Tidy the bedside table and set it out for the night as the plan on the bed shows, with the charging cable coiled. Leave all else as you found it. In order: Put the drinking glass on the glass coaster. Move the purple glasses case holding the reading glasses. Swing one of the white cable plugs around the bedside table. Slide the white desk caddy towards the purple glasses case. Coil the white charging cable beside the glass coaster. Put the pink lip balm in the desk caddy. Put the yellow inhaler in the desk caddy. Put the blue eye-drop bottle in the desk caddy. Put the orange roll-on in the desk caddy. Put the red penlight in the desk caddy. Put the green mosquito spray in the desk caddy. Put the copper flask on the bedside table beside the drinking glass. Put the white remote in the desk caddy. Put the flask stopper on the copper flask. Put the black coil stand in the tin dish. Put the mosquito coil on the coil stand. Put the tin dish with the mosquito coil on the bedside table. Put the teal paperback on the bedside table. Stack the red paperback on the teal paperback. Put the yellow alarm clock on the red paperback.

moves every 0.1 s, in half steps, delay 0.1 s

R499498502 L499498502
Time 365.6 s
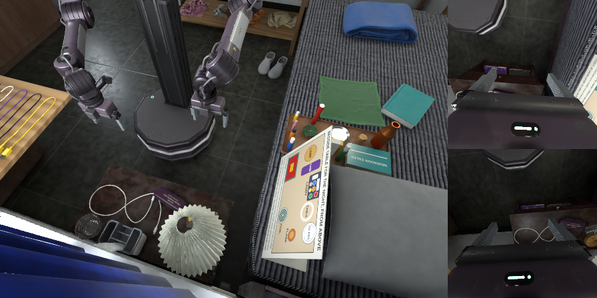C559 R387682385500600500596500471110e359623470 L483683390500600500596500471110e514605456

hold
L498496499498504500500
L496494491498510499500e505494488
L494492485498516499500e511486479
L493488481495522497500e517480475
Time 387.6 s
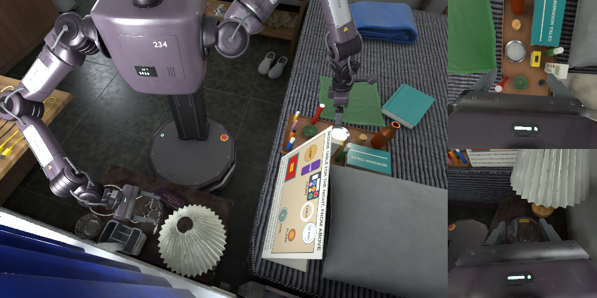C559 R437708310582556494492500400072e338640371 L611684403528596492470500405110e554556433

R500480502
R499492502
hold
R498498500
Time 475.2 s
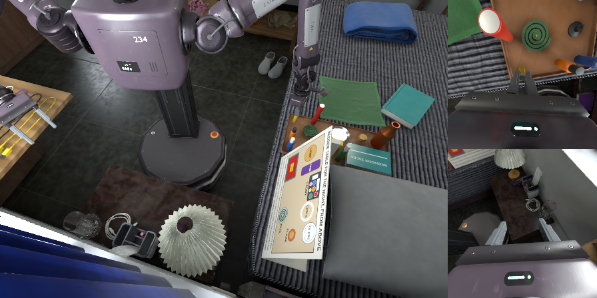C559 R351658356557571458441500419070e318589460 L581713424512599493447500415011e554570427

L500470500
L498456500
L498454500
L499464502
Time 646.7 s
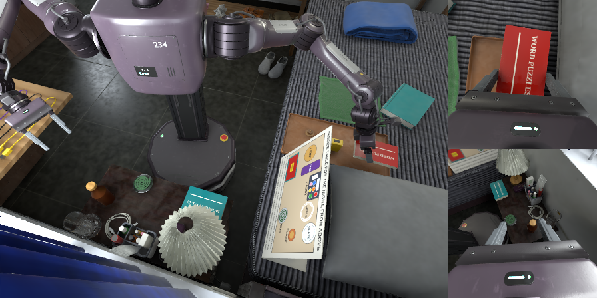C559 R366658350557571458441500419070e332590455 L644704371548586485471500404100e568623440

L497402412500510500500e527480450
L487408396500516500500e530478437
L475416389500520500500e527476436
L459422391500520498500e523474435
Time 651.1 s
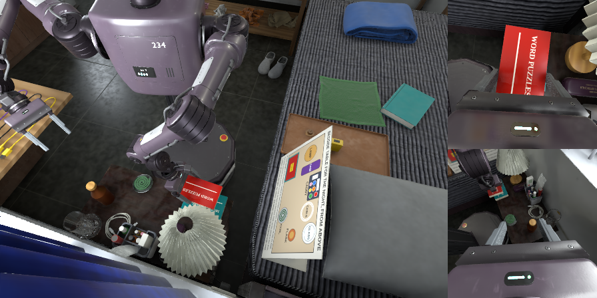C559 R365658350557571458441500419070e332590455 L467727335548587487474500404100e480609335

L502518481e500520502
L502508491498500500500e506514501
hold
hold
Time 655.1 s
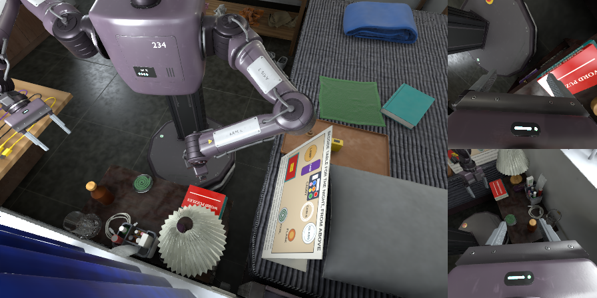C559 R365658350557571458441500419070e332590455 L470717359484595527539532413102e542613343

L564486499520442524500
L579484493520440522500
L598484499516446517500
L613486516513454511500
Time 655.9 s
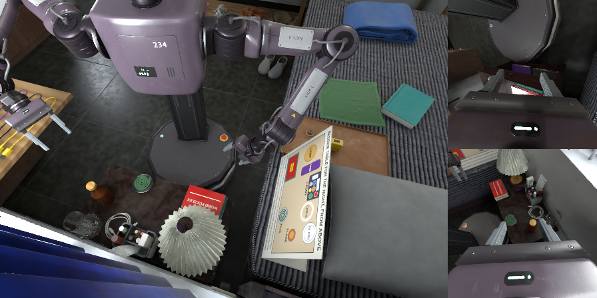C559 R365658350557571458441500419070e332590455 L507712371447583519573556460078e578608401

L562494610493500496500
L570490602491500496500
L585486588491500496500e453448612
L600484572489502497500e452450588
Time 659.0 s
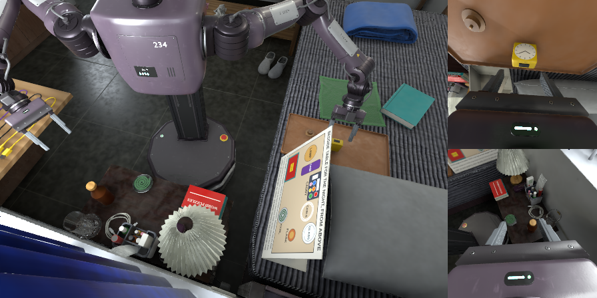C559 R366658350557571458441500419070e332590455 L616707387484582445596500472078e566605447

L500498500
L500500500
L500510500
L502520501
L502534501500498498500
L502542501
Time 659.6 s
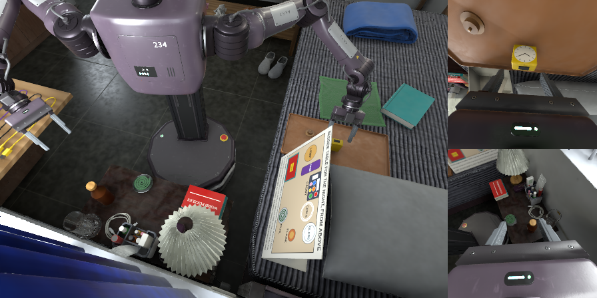C559 R365658350557571458441500419070e332590455 L616709387484582445596500472078e567606446

L500538500
L500526500
L498512500
L498502500
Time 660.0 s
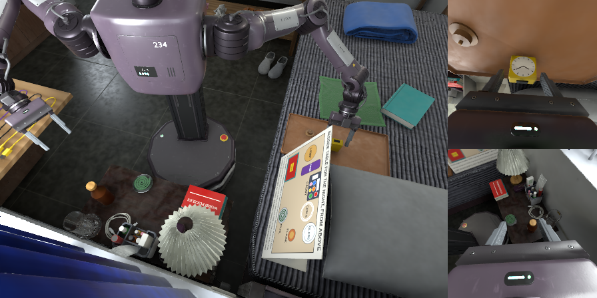C559 R366658350557571458441500419070e332590455 L617718387485582444596500473078e568612444

hold
L500498500500500500469
hold
hold
hold
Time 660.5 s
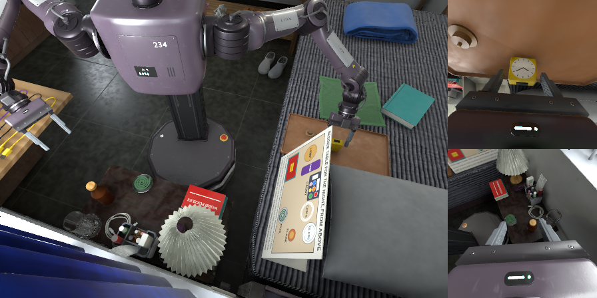C559 R366658350557571458441500419070e332590455 L617718387485582445596500473078e568612444

hold
hold
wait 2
L498496500
L498488500
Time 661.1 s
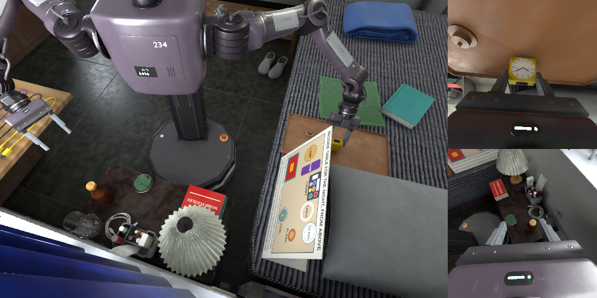C559 R366658350557571458441500419070e332590455 L617718387485582445596500473055e568612444

L499476502
L499462502
L498454500
L500458498
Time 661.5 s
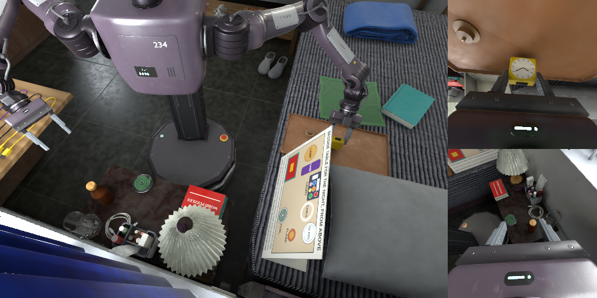C559 R366658350557571458441500419070e332590455 L617714387485582445596500473055e567609446

L500470500
L498484500
hold
hold
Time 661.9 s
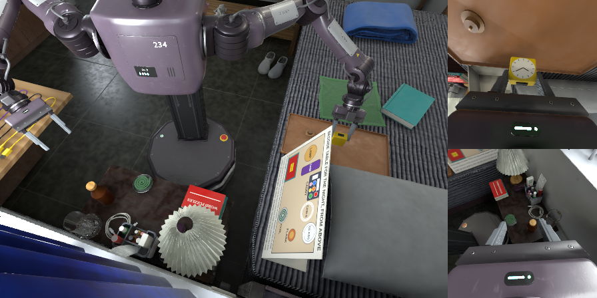C559 R366658350557571458441500419070e332590455 L617707387485582445596500473055e566605448

hold
L487488499500504502500
L469476499501510504500
L442464500504520507500e494468508
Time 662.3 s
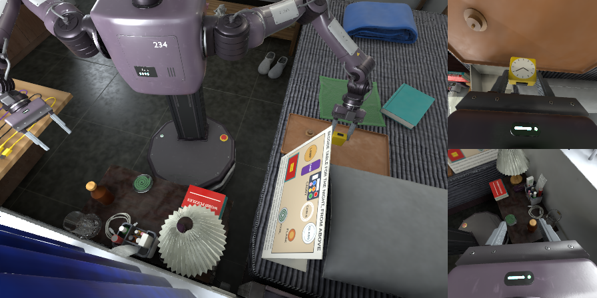C559 R366657350557571458441500419070e332590455 L615706387483582445596501471055e566604448

L418456500505530511500
L394456497507542513500
L378462497510550514500
L368470497514552513500
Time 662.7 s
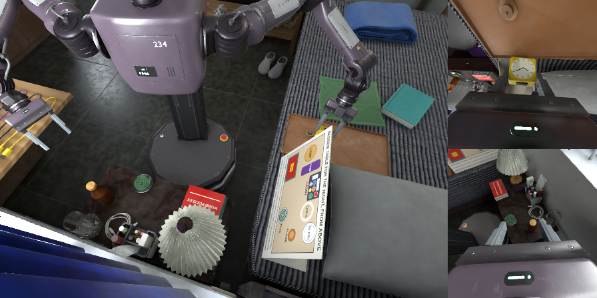C559 R366658350557571458441500419070e332590455 L595697387464582457585510447055e564594448

L366478498517548510500
L364488500519540503500e496470493
L367496502519534495500e493484504
L371506503518526489500
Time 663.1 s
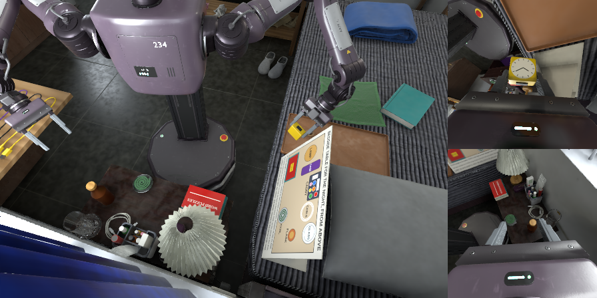C559 R366658350557571458441500419070e332590455 L566693387450585483562522425055e564584445

L374518498517518486500
L384532479514510482500
L399546457511504479500
L419556429507496480500
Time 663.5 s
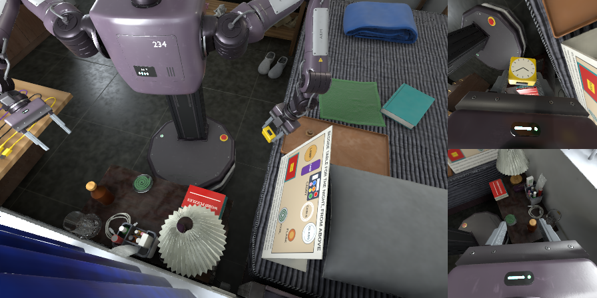C559 R365658350557571458441500419070e332590455 L539699384460592499556524421055e566585443

L434558409502490483500
L435550401497486488500
L426542401492482494500
L411538413487480499500
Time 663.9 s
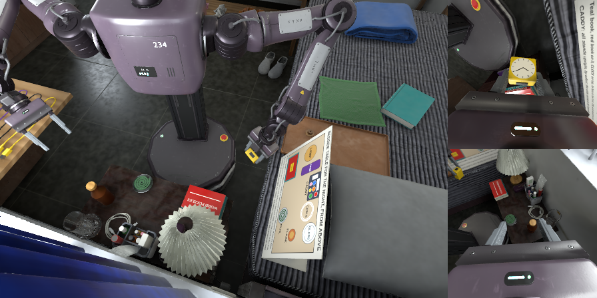C559 R366658350557571458441500419070e332590455 L523711364470595497565518426055e577598419

L399538426484478504500
L389530434481474507500
L388520439476468510500
L399504432471462509500e477550421
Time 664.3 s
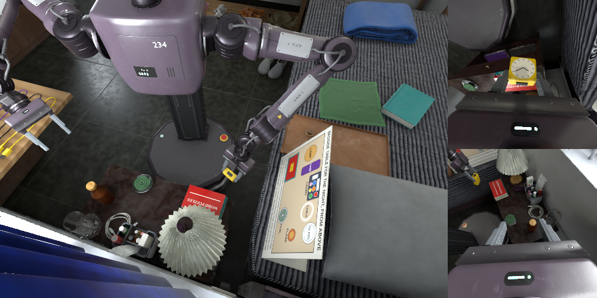C559 R365658350557571458441500419070e332590455 L499719348470593480577511437055e577611395

L414492426468458506500
L429488427471458501500
L442492438477464499500
L460498456483476498500
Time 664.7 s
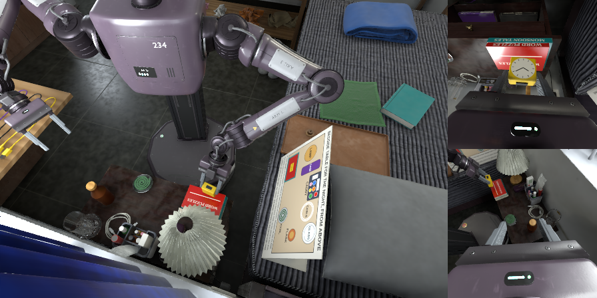C559 R365658350557571458441500419070e332590455 L481718332478585453592503462055e570624377

L477504473489486498500
L488504486
L495502495498498500500
L500500500
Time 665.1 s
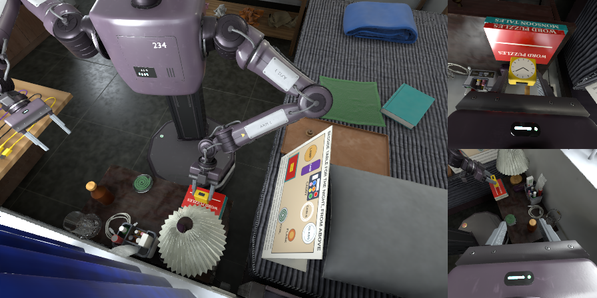C559 R365658350557571458441500419070e332590455 L476719327483582445596500471055e563631370

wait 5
L502500501
hold
hold
hold
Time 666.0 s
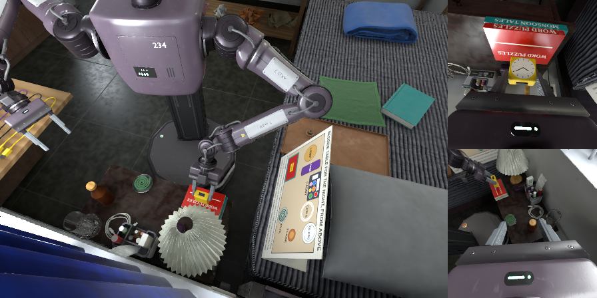C559 R365658350557571458441500419070e332590455 L476719327483582445596500471055e563631370

L501506504
L501514504
L499524504
L499530504
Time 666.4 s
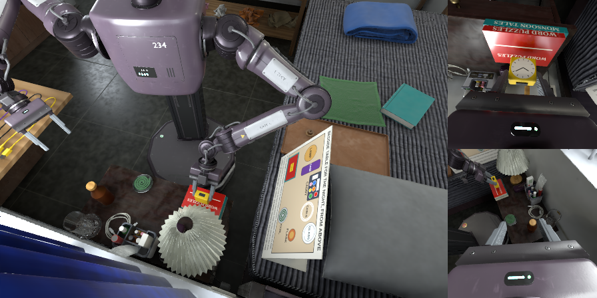C559 R365658350557571458441500419070e332590455 L476721327483582445596500471055e563632370

L500524502e487508489
L502514500500500498515
L500506500
hold
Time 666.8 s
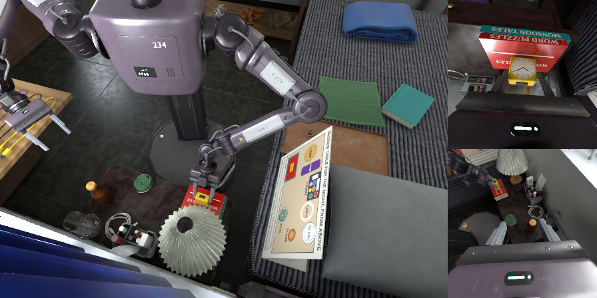C559 R365658350557571458441500419070e332590455 L476726327484582445596499471055e561634368

hold
hold
L500500502
hold
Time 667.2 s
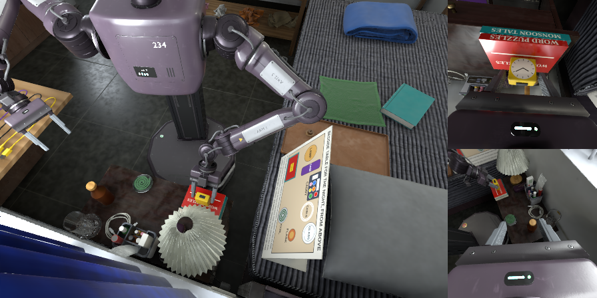C559 R365658350557571458441500419070e332590455 L476727327484582445596499471070e561634368

hold
L500486502
L500470502
L504450501
L511434502500500502500
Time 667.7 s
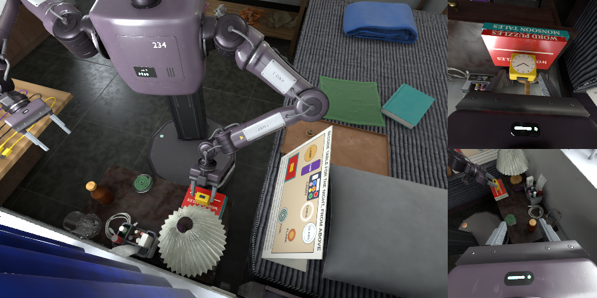C559 R365658350557571458441500419070e332590455 L476724327484582445596499471070e562633369

L537426501
L568428502502500500529
L590436505
L595448510500498500500
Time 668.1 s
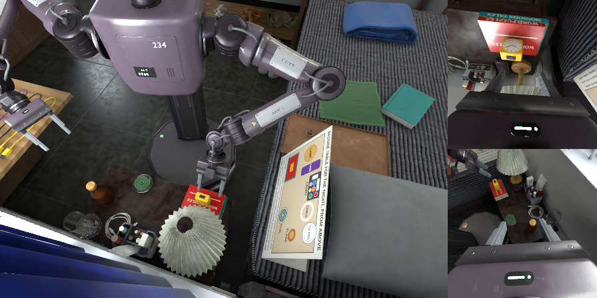C559 R365658350557571458441500419070e332590455 L484708327483582446596500471070e570623378

L582456515
L566462519498500500500
L545472516
L529482509
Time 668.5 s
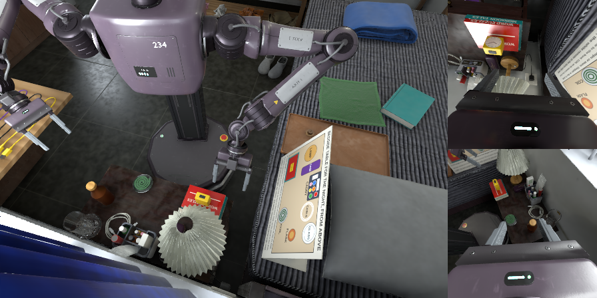C559 R365658350557571458441500419070e332590455 L502698330483582445596500471099e578608400

L514490505
hold
hold
hold
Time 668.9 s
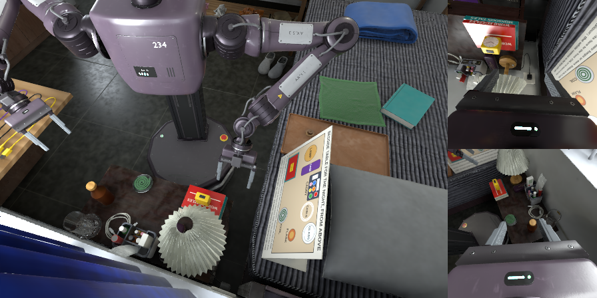C559 R365658350557571458441500419070e332590455 L506695331483582445596500471099e578605405

hold
hold
hold
hold
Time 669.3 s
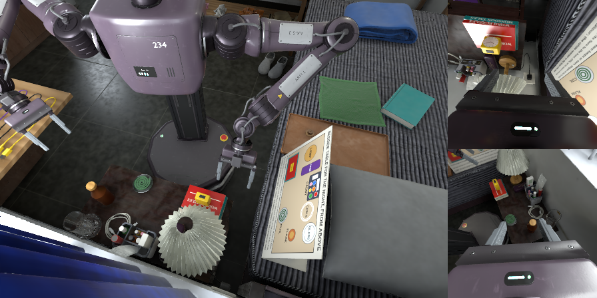C559 R365658350557571458441500419070e332590455 L506695331484582445596500471099e578605405

hold
hold
hold
hold
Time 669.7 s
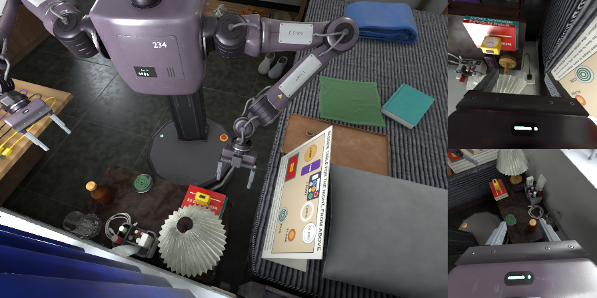C559 R365658350557571458441500419070e332590455 L506695331484582445596500471099e578605405

done
